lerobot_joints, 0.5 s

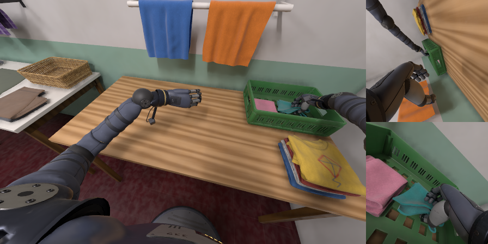R joints 92 31 -148 24 -3 27 139, 784 -475 52, 22 1 -98, 98 0 22, 35, tips 15 22 123, 21 72 125, 4 73 125, -12 71 121, -27 74 109. L joints 35 40 -30 117 65 -44 -85, 586 98 176, 93 -22 -31, 23 97 0, 52, tips 15 -13 124, 21 -80 125, 4 -81 125, -12 -81 122, -28 -83 109. Torso joints 589. Base. Head 14 48. Camera 127 19 519, 65 16 -74, 24 -97 0
{"right_j1.pos": 91.7, "right_j2.pos": 31.3, "right_j3.pos": -147.8, "right_j4.pos": 23.5, "right_j5.pos": -3.3, "right_j6.pos": 27.4, "right_j7.pos": 139.4, "right_grip.pos": 36, "right_thumb_x.pos": 15.2, "right_thumb_y.pos": 22.4, "right_thumb_z.pos": 123.5, "right_index_x.pos": 20.6, "right_index_y.pos": 71.9, "right_index_z.pos": 125.2, "right_middle_x.pos": 3.9, "right_middle_y.pos": 72.8, "right_middle_z.pos": 124.8, "right_ring_x.pos": -12.1, "right_ring_y.pos": 71.3, "right_ring_z.pos": 121.3, "right_little_x.pos": -27.4, "right_little_y.pos": 73.6, "right_little_z.pos": 109.3, "left_j1.pos": 35.3, "left_j2.pos": 40.2, "left_j3.pos": -30.4, "left_j4.pos": 117.1, "left_j5.pos": 65.3, "left_j6.pos": -44.1, "left_j7.pos": -84.8, "left_grip.pos": 54, "left_thumb_x.pos": 14.9, "left_thumb_y.pos": -13.3, "left_thumb_z.pos": 124.3, "left_index_x.pos": 21.0, "left_index_y.pos": -80.4, "left_index_z.pos": 125.4, "left_middle_x.pos": 4.3, "left_middle_y.pos": -80.6, "left_middle_z.pos": 125.3, "left_ring_x.pos": -12.3, "left_ring_y.pos": -81.0, "left_ring_z.pos": 121.6, "left_little_x.pos": -27.6, "left_little_y.pos": -82.9, "left_little_z.pos": 109.3, "t1.pos": 588.8, "forward.pos": 0.0, "left.pos": 0.0, "turn_left.pos": 0.0, "pan.pos": 13.9, "tilt.pos": 48.1}

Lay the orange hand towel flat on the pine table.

{"right_j1.pos": 93.8, "right_j2.pos": 31.9, "right_j3.pos": -147.8, "right_j4.pos": 25.5, "right_j5.pos": -11.1, "right_j6.pos": 29.8, "right_j7.pos": 146.3, "right_grip.pos": 50, "right_thumb_x.pos": 15.2, "right_thumb_y.pos": 16.0, "right_thumb_z.pos": 124.0, "right_index_x.pos": 20.6, "right_index_y.pos": 77.8, "right_index_z.pos": 125.2, "right_middle_x.pos": 3.9, "right_middle_y.pos": 77.8, "right_middle_z.pos": 124.9, "right_ring_x.pos": -12.2, "right_ring_y.pos": 79.2, "right_ring_z.pos": 121.3, "right_little_x.pos": -27.4, "right_little_y.pos": 80.1, "right_little_z.pos": 109.3, "left_j1.pos": 35.3, "left_j2.pos": 40.2, "left_j3.pos": -30.4, "left_j4.pos": 117.1, "left_j5.pos": 65.3, "left_j6.pos": -44.1, "left_j7.pos": -84.8, "left_grip.pos": 55, "left_thumb_x.pos": 15.0, "left_thumb_y.pos": -13.0, "left_thumb_z.pos": 124.3, "left_index_x.pos": 21.1, "left_index_y.pos": -79.9, "left_index_z.pos": 125.4, "left_middle_x.pos": 4.3, "left_middle_y.pos": -80.5, "left_middle_z.pos": 125.2, "left_ring_x.pos": -12.4, "left_ring_y.pos": -81.3, "left_ring_z.pos": 121.6, "left_little_x.pos": -27.9, "left_little_y.pos": -83.0, "left_little_z.pos": 109.7, "t1.pos": 588.8, "forward.pos": 0.1, "left.pos": 0.0, "turn_left.pos": 0.0, "pan.pos": 13.8, "tilt.pos": 48.1}
